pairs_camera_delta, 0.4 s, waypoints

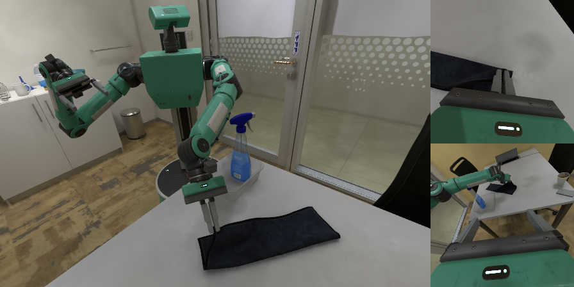R -447 -157 744, 78 58 -22, -59 57 -57, 110. L -4 214 535, 26 94 -20, -95 21 -23, 5. Camera 1322, -6 -86 -51

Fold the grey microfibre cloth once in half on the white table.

R: position x=+0 y=+0 z=+0 rotation rx=-0.1 ry=+0.0 rz=+0.0 | L: position x=+9 y=-25 z=-31 rotation rx=-3.2 ry=+1.5 rz=-0.1 grip=+2
